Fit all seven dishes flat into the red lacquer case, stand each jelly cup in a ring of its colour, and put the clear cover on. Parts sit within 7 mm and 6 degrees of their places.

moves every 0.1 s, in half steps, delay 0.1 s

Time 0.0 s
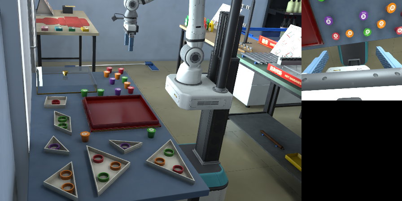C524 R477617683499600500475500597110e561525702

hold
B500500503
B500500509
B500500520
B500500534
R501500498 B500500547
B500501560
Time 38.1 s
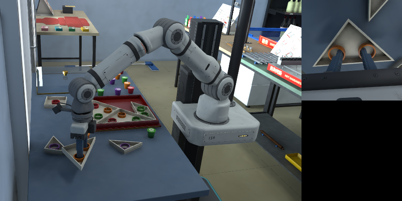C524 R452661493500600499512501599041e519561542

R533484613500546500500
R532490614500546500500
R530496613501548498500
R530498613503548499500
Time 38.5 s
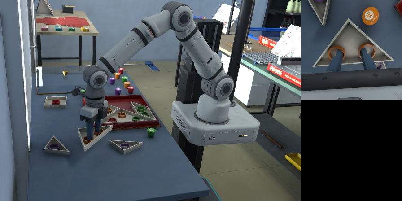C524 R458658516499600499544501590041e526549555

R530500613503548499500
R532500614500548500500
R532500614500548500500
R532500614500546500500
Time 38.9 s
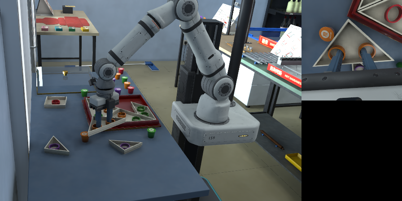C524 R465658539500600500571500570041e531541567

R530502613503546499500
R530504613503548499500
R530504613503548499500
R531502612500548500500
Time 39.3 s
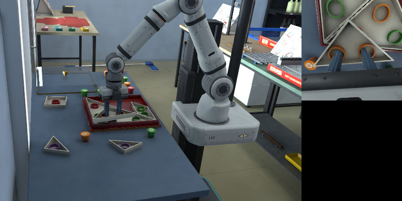C524 R471659562500600500590500543041e536536577

R531502612500546500500
R530504613502546501500
R530504613503548499500
R530504613501548498500
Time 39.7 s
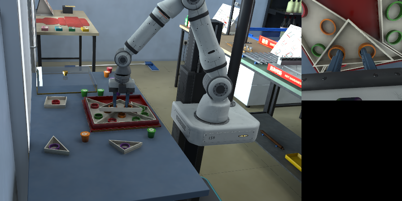C524 R477660585499600499599501511041e541534587

R530504613500548500500
R529504615502548501500
R530504606503544499500
R525504595503538499500
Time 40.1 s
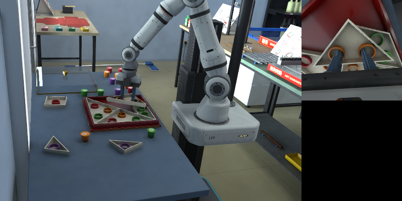C524 R484661608499600499597500477041e544533596

R519504576503530499500
R512502554502522501500
R505500532500512500500
R501500514500506500500
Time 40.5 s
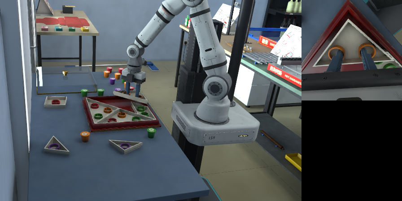C524 R488662624500600500590500456041e545533602

hold
hold
hold
R501508498
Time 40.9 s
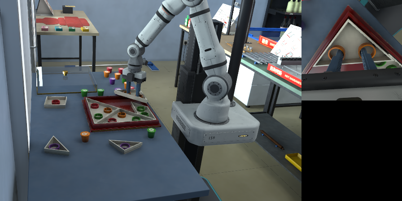C524 R488662626500600500588500453041e545533603

R503518499500498500500
R503524499
R502526501
R500524500
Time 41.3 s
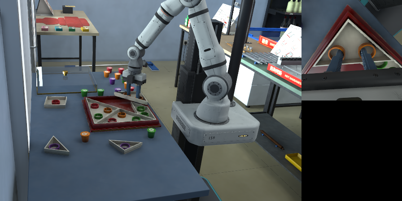C524 R489665626500600500589500454041e543534604

R501522498
R501518498
R500512500
R500506500
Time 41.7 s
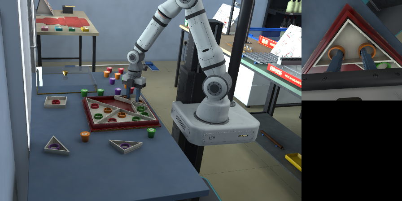C524 R489670626500600500589500454041e539536605

hold
hold
R500502500500500500510
R500502500500500500507
hold
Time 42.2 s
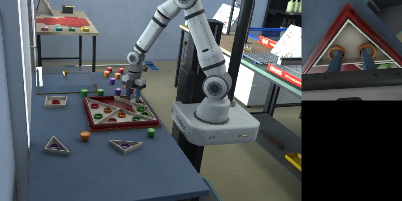C524 R489671626499600500589500454042e539536605

hold
R500488500
R500470500
R496454491
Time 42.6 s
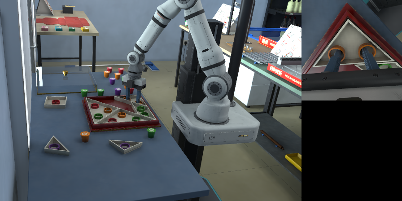C524 R489670626500600500589500454048e539536605

R488446476
R472454451
R456474425
R449492405
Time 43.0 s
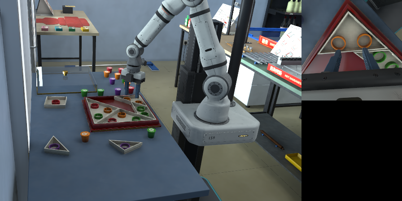C524 R486661621499600500589501454048e545533601

R445500398
R445500398500500500500
R442502399
R442502399
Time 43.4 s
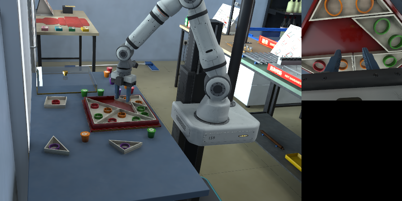C524 R475660601500600500589500454048e539534593

R445502398
R445502398
R442502399
R442504399
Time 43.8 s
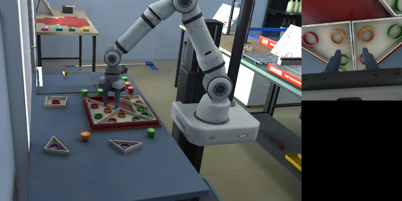C524 R464660581500600501589500454048e532538585

R442504399
R445504398
R444504400
R444504400
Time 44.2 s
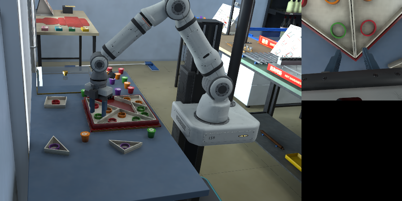C524 R453660561500600500589500454048e524544575

R444504400
R443504398
R443506398
R444506400
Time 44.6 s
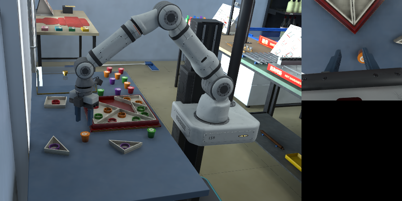C524 R442661540500600500589500454048e516553565

R444508400
R448506407
R454508417
R464506436
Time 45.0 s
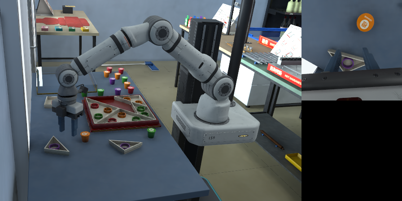C524 R430662520500600500589500454048e508566555

R474504455
R484502471
hold
R499500497500502500500
